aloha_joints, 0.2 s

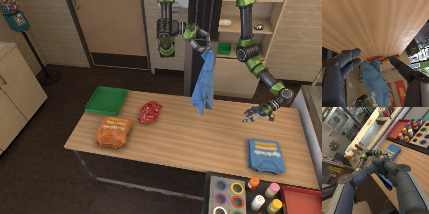R joints -10 16 129 91 -95 101, 454 67 611, 26 82 -51, 68 -53 -50, 0, tips 0 -2 140, 12 1 143, -12 7 145. L joints 41 13 66 69 -85 126, 492 338 182, 2 -72 -70, 94 -23 26, 59, tips 0 39 145, 12 -37 147, -12 -38 147. Torso joints 837. Base. Camera 1405 88 1190, -65 -20 -73, -23 97 -6
[0.712, 0.222, 1.158, 1.206, -1.490, 2.197, 0.47, 0.000, 0.039, 0.145, 0.012, -0.037, 0.147, -0.012, -0.038, 0.147, -0.181, 0.284, 2.253, 1.584, -1.661, 1.757, 0.00, 0.000, -0.002, 0.140, 0.012, 0.001, 0.143, -0.012, 0.007, 0.145, 0.837, 0.000, 0.000, 0.000]

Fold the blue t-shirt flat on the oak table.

[0.728, 0.240, 1.104, 1.222, -1.508, 2.188, 0.48, 0.000, 0.040, 0.146, 0.012, -0.038, 0.147, -0.012, -0.039, 0.147, -0.169, 0.290, 2.228, 1.629, -1.676, 1.730, 0.00, 0.000, 0.017, 0.128, 0.012, -0.012, 0.135, -0.012, -0.013, 0.134, 0.837, 0.000, 0.000, 0.000]
